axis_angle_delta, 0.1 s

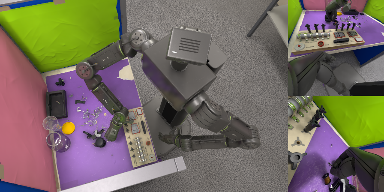R 407 -47 42, 22 -26 -94, 77 64 0, 1, tips 13 30 104, 13 49 105, 5 37 58, -8 35 51, -18 34 46. L 121 127 41, -48 -49 -73, -88 30 38, 81, tips 13 10 103, 18 -89 104, 3 -90 105, -11 -90 102, -24 -88 86. Base. Camera 457 249 1385, -25 -26 -93, -79 61 4

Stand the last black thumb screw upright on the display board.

right position: 0.2 1.3 -0.1; rotation: -0.05 0.11 -0.99 0.5; gripper: 0.0; thumb: 0.0 0.5 -0.1; index: 0.0 -0.4 -0.1; middle: 0.0 0.0 0.0; ring: 0.0 0.0 0.0; little: 0.0 0.0 0.1
left position: 0.0 0.0 0.0
base: 0.0 0.0 0.0
